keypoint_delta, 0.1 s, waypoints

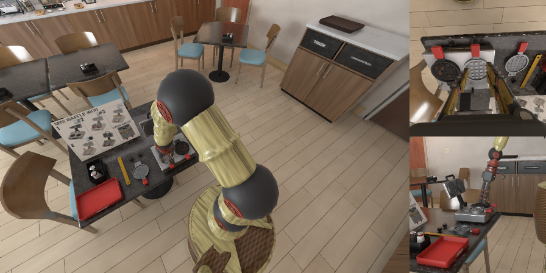R -226 824 447, -17 96 22, -84 -2 -55, 45. Camera 1732, 0 81 59, 100 0 0

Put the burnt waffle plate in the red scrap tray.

R585497509497497508497498508
